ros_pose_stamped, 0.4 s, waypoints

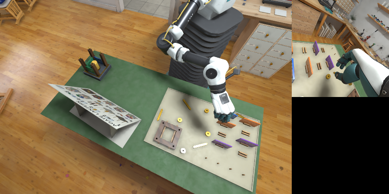R 509 -508 179, 19 -5 -98, 94 -28 19, 15, tips 15 32 124, 24 62 125, 6 61 125, -10 41 66, -21 39 60. Base. Camera 510 -910 823, -40 25 -88, 59 81 -4
pose: {position: {x: 0.5091, y: -0.5081, z: 0.1795}, orientation: {x: 0.797, y: 0.596, z: 0.062, w: 0.076}}
gripper: {position: 0.0147}
thumb: {thumb_x: 0.0149, thumb_y: 0.0317, thumb_z: 0.1245}
index: {index_x: 0.0237, index_y: 0.0615, index_z: 0.1251}
middle: {middle_x: 0.0063, middle_y: 0.0613, middle_z: 0.1254}
ring: {ring_x: -0.0099, ring_y: 0.0405, ring_z: 0.0656}
little: {little_x: -0.0209, little_y: 0.0388, little_z: 0.0598}
base: {forward: 0.0000, left: 0.0000, turn_left: 0.000}

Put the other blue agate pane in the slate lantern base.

pose: {position: {x: 0.5303, y: -0.4258, z: 0.1546}, orientation: {x: 0.920, y: 0.391, z: 0.017, w: 0.033}}
thumb: {thumb_x: 0.0149, thumb_y: 0.0324, thumb_z: 0.1244}
index: {index_x: 0.0237, index_y: 0.0608, index_z: 0.1253}
ring: {ring_x: -0.0100, ring_y: 0.0405, ring_z: 0.0654}
little: {little_x: -0.0210, little_y: 0.0388, little_z: 0.0602}
